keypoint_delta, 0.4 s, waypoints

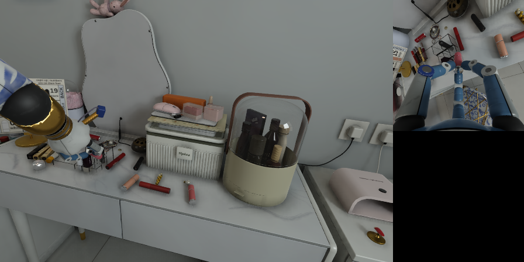R -277 299 508, 2 73 69, 31 65 -70, 15, tips 0 -15 147, 13 7 147, -14 8 146. Base. Camera 419, 3 39 92, 100 -9 0

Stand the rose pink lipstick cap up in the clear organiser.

R485449591499568407485535418t500504498i495497497m505496497 B500500500
